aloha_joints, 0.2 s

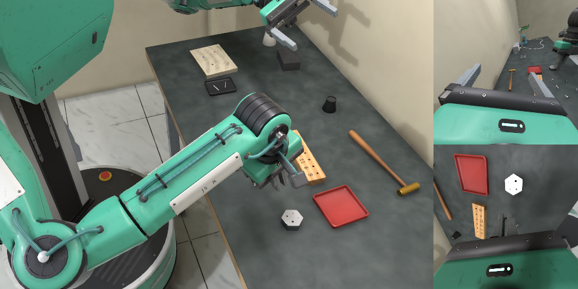R joints 61 22 -62 93 63 -88 -93, 633 -24 60, 15 27 -95, -43 -85 -31, 7. L joints 3 50 1 129 -124 31 -22, 579 293 225, 86 -50 -7, -48 -77 -42, 110. Torso joints 578. Camera 756 -577 719, -30 64 -71, 90 43 0
[0.047, 0.876, 0.024, 2.249, -2.168, 0.538, -0.384, 1.00, 1.068, 0.384, -1.074, 1.625, 1.100, -1.538, -1.616, 0.06, 0.578]

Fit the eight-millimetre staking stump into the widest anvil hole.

[0.048, 0.876, 0.024, 2.248, -2.168, 0.539, -0.384, 1.00, 1.053, 0.452, -1.099, 1.740, 1.024, -1.408, -1.830, 0.00, 0.578]
